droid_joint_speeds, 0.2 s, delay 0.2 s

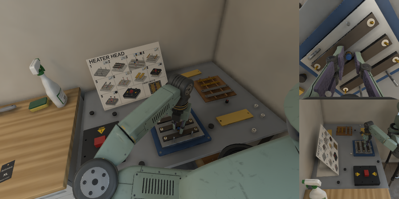R joints -81 104 66 138 63 95 -20, 514 42 897, 0 0 -100, 65 76 0, 21. Torso joints 578. Base. Camera 160 205 1459, 71 -10 -69, -25 -96 -11

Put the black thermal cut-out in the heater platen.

[0.48, 0.26, 0.02, -0.18, -0.15, -0.12, -0.34, 0.76, 0.000, 0.000, 0.000, 0.00]
